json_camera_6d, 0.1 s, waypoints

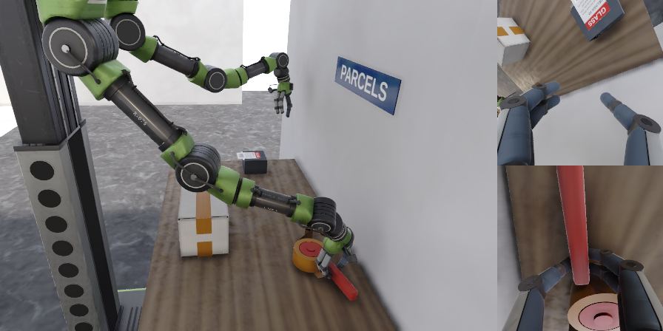R 253 317 1008, -2 88 47, -93 16 -34, 16, tips 0 -16 146, 12 17 146, -12 17 145. L 165 -250 1563, -4 100 -8, 55 9 83, 60, tips 0 39 146, 12 -38 147, -12 -38 147. Base. Camera 744, 3 -90 -43
{"right": {"position": [0.253, 0.317, 1.008], "rotation": [0.372, 0.442, -0.816, -0.928, 0.156, -0.338], "gripper": 0.016, "thumb": [0.000, -0.016, 0.146], "index": [0.012, 0.017, 0.146], "middle": [-0.012, 0.017, 0.145]}, "left": {"position": [0.165, -0.250, 1.563], "rotation": [-0.838, 0.013, 0.546, 0.545, 0.087, 0.834], "gripper": 0.060, "thumb": [0.000, 0.039, 0.146], "index": [0.012, -0.038, 0.147], "middle": [-0.012, -0.038, 0.147]}, "base": [0.000, 0.000, 0.000]}

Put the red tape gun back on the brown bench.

{"right": {"position": [0.253, 0.317, 1.008], "rotation": [0.370, 0.446, -0.815, -0.929, 0.161, -0.333], "gripper": 0.003, "thumb": [0.000, -0.017, 0.145], "index": [0.012, 0.018, 0.146], "middle": [-0.012, 0.018, 0.145]}, "left": {"position": [0.165, -0.249, 1.563], "rotation": [-0.837, 0.011, 0.546, 0.545, 0.091, 0.833], "gripper": 0.035, "thumb": [0.000, 0.027, 0.146], "index": [0.012, -0.026, 0.147], "middle": [-0.012, -0.026, 0.147]}, "base": [0.001, 0.000, 0.000]}
